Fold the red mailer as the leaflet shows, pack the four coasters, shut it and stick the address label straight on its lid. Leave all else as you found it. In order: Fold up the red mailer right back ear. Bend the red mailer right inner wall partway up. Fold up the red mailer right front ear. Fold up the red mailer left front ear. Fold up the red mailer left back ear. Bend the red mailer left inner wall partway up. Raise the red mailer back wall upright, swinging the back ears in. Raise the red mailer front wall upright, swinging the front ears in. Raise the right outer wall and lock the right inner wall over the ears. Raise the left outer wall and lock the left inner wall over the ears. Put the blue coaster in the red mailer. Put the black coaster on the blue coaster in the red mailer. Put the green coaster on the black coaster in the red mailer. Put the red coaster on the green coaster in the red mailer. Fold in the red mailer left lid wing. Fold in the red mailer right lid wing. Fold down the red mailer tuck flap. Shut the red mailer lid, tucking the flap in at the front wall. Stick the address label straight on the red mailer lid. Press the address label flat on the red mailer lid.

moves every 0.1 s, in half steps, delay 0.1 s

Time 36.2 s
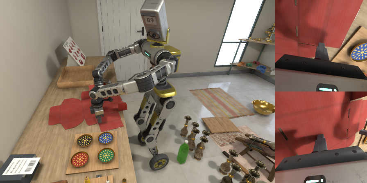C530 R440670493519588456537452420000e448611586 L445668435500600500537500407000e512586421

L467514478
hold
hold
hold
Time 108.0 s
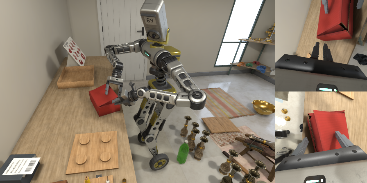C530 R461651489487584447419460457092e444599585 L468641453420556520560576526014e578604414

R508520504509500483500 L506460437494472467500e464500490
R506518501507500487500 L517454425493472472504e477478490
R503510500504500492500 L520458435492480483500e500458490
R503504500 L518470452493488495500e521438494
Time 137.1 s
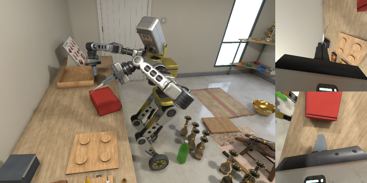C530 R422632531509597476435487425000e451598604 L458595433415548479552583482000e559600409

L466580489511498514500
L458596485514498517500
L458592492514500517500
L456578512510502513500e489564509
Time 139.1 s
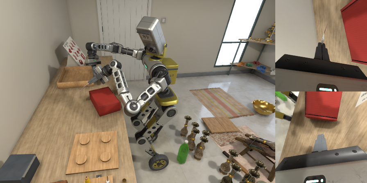C530 R422632530509597476435487425000e451598604 L425620479419558498557579479000e498633431

Le509480483
Le517452466
Le520436461
L500500500e521434463
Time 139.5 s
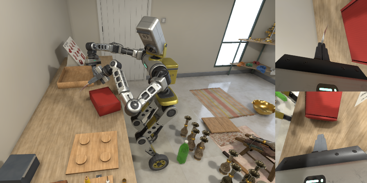C530 R421632530509597476435487425000e451598604 L425620479418558498557580479000e499628427

Le519434472
Le518440478
Le522438483
Re500500500 Le519440485
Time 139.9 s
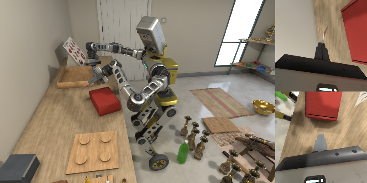C530 R421632531509597476435487425000e451598604 L425620479418558498557580479000e503614421

L500502500500502500500e523422487
Le522428493
Le518444496
Le516446500
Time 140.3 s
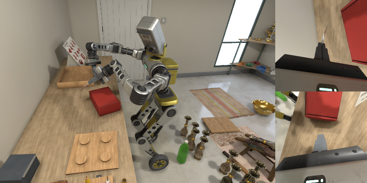C530 R422632531509597476435487425000e451598604 L425621479418557498556580479000e507601419

Le515440506
Le515440509
Le514442512
Le515442516
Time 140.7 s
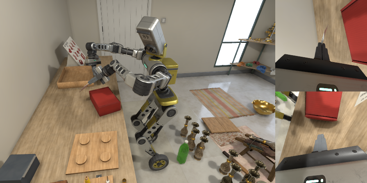C530 R422632530509597476435487425000e451598604 L425620479418557498556580479000e511588420

Le513442520
Le514440524
Le511446524
hold
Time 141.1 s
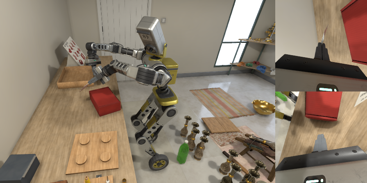C530 R421632530509597476435487425000e451598604 L425620479418557499556580479000e514575424

hold
hold
R490510485500496500500 L510506510502478496500
R480520468500490500500 L521510519501458492500e456464558
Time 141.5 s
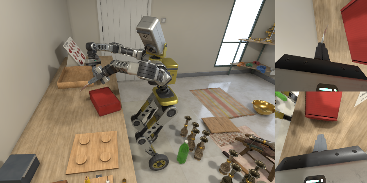C530 R421632530509597476435487425000e451598604 L425621479418558499557580479000e515572425

R476526460500488500500 L524514524501452492500e447458575
R476524460500488500500 L526514523499450493500
R476524460500488500500 L527514524499450493500
R475526461500490500500 L527514524501450492500
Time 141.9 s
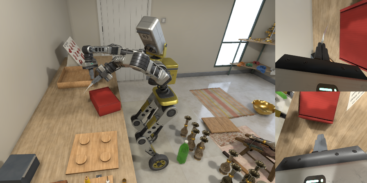C530 R417636523511597477442488420000e450600594 L430623483427562472565576501000e504564440

R475524461498490501500 L527514524501450492500
R479520463498490501500 L530518525501452492500
R487514477 L533538525499460493500
R497506492501498502500 L533556525501468494500e463518560
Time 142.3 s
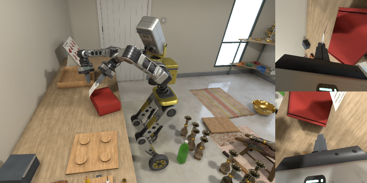C530 R411641515513596477448487415000e450601581 L436626489446566448564572525000e494562457

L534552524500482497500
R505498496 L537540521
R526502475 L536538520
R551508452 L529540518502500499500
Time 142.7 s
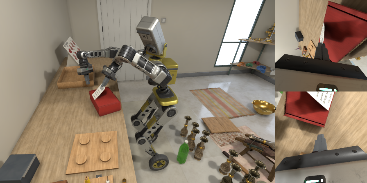C530 R411642513513597478449488415000e451602579 L444637494456567441561571535000e488565466

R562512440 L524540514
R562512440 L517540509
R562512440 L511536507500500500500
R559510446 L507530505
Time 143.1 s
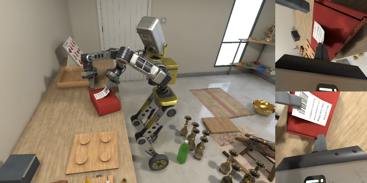C530 R423644502513597478449487415000e451603576 L449646497456568441562571535000e485569470

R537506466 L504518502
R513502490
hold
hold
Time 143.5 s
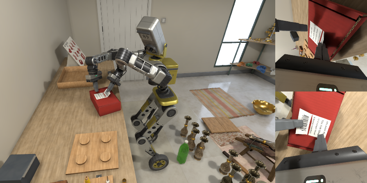C530 R432646494513597478449487415000e452603572 L450649497456567440561571534000e483571472

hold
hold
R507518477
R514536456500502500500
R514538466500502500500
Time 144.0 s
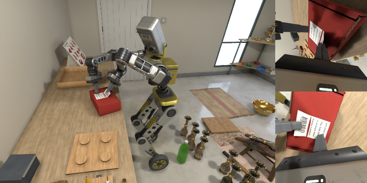C530 R433649491513597478449487415000e452604570 L450649497455567440561571534000e483571472

R504526489
R500514500
L500502500502498499514
L499498498
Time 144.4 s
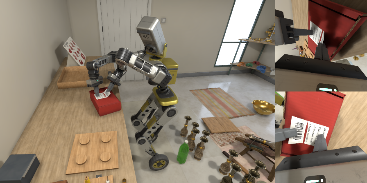C530 R434652488512597477448487416000e453606567 L450649497456567440561571534001e483571472

L503488498502500499500
L530474496503506495500
L562462492505512491500
L563456463506518488500
